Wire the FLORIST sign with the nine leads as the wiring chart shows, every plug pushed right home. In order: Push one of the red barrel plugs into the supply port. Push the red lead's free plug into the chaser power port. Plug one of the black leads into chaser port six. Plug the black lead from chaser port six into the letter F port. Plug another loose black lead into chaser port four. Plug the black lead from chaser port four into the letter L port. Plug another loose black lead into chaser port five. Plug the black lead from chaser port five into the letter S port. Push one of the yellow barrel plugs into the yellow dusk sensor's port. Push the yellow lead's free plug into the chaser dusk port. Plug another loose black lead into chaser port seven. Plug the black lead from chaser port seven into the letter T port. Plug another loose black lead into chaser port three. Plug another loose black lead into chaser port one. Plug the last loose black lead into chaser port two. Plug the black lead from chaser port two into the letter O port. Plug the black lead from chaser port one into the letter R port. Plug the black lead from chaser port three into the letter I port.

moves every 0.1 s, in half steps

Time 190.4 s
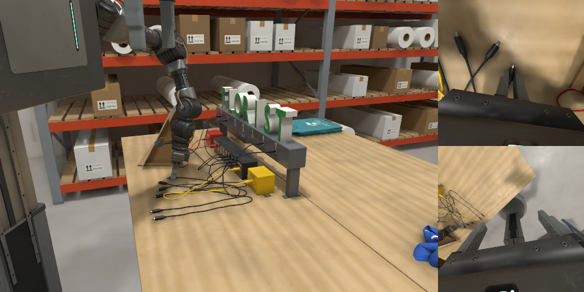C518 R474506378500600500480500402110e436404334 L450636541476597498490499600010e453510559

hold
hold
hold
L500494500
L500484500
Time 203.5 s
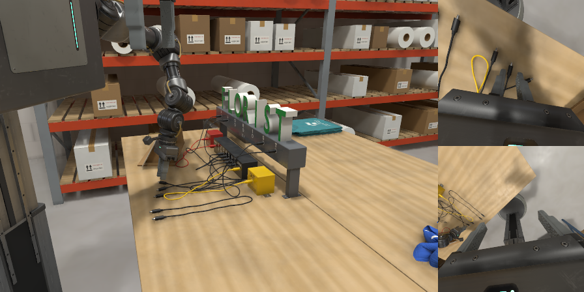C518 R474506378500600500480500402110e436404334 L444623515480597488448500586022e447508562

hold
hold
L500506500
L500514500500502502500
L502524500
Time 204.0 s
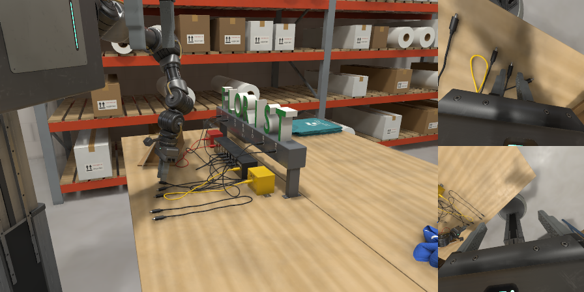C518 R474506378500600500480500402110e436404334 L444625515479597488449500586022e448509562

L502530500498504500500
L502536502
L500538502500504500500e517524485
L500534500
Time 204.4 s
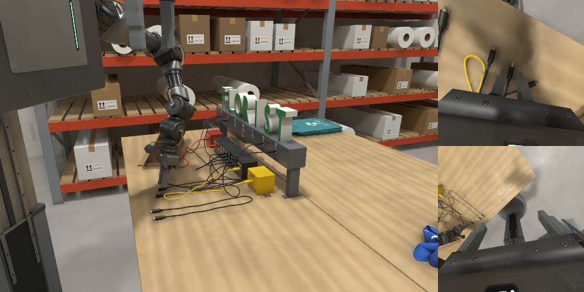C518 R474506378500600500480500402110e436404334 L444631516479597488450500587022e450513560

L502526500
L500518500
L500510500
L498504500
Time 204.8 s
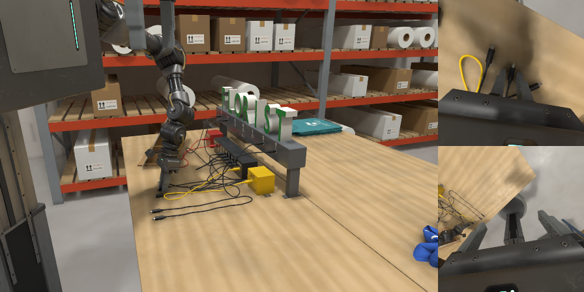C518 R475506378500600500480500402110e436404334 L445636516479597488451500587022e452516558

hold
hold
L500500500500500500477
hold
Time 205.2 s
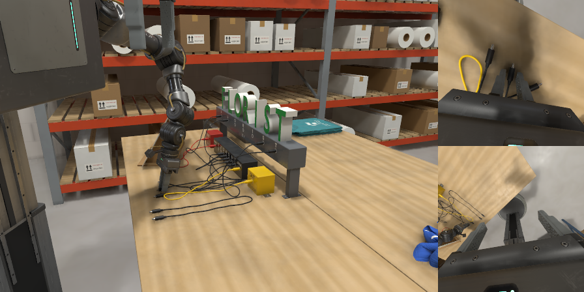C518 R474506378500600500480500402110e436404334 L444636516479597488451500587015e452516558

hold
hold
hold
hold
L500494498
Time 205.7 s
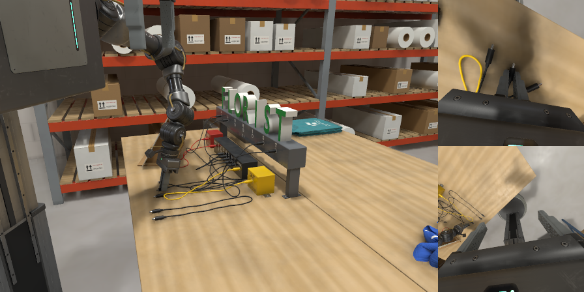C518 R474506378500600500480500402110e436404334 L444636516479597488451500587010e452516558

L500484498
L500468500
L502452502500498500500
L506438504502490502500
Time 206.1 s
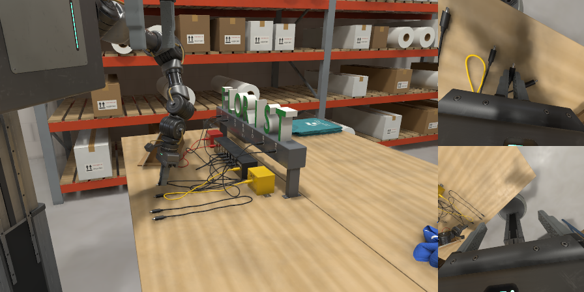C518 R475506378500600500480500402110e436404334 L445628516479597488450500587010e450512560

L509432509506478502500
L517438515512462503500
L524448524516446503500
L534458531520432506500
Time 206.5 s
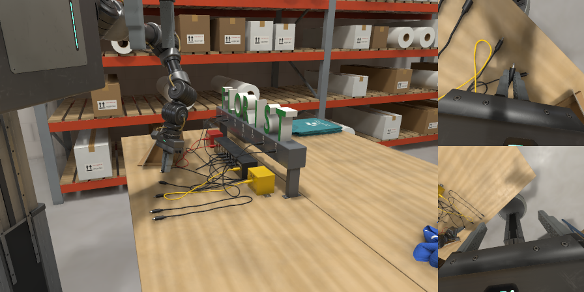C518 R474506378500600500480500402110e436404334 L448617519480598490427492568010e446503564

L537466535522422506500
L539470537524416504500
L537474537524414502500
L537478539524412502500
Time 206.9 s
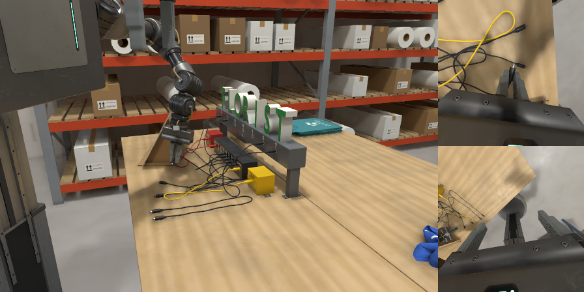C518 R475506378500600500480500402110e436404334 L456611527483598495403484516010e444498565

L537482541524412502500
L537488543524412502500
L536492545522412502500
L536494547522414500500
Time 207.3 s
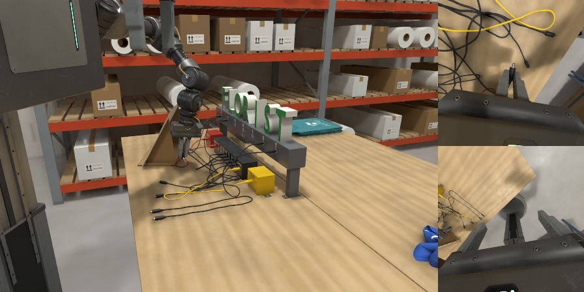C518 R474506378500600500480500402110e436404334 L463609535483599499412485456010e444497566

L538494549522414498500
L536496547522416498500
L536496547522416496500
L536494547523416494500
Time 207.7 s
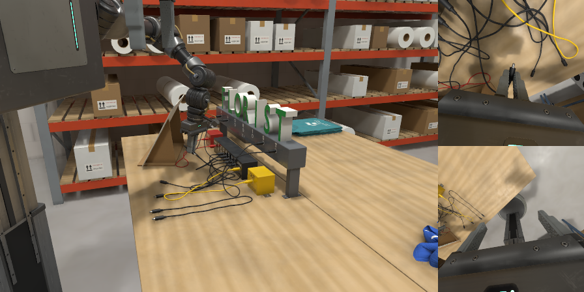C518 R474506378500600500480500402110e436404334 L470608545484599505451496413010e445497565

L536494551523418494500
L535496561521426490500
L536498577521436484500
L536500599522450476500
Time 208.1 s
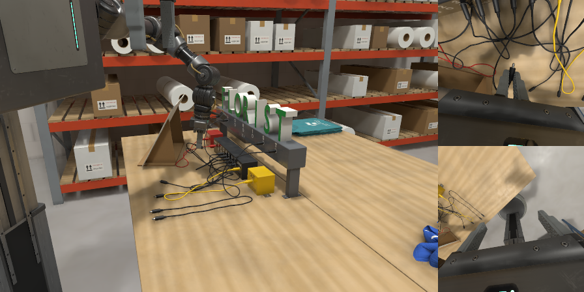C518 R475506378500600500480500402110e436404334 L478607558488599512498512401010e445496565

L535500615522462472500
L533500629521470468500
L531500633521476466500
L527502631519480467500
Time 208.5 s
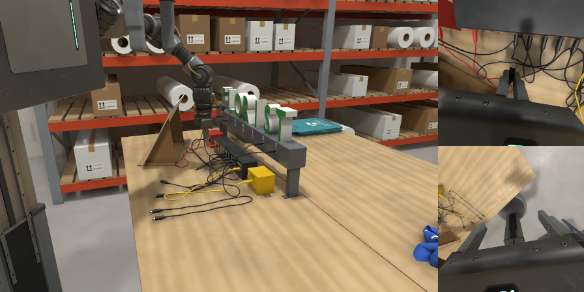C518 R474506378500600500480500402110e436404334 L484607583505597525522523405010e441493567

L522506616514484473500
L514508595509490483500
L506510573507496489500
L500510548
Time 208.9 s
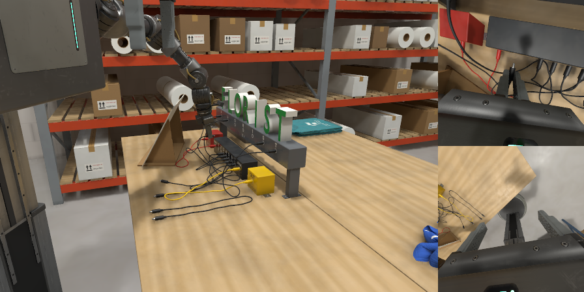C518 R474506378500600500480500402110e436404334 L487609600514594531531526408010e440494567

L498508528
L497504514
hold
hold
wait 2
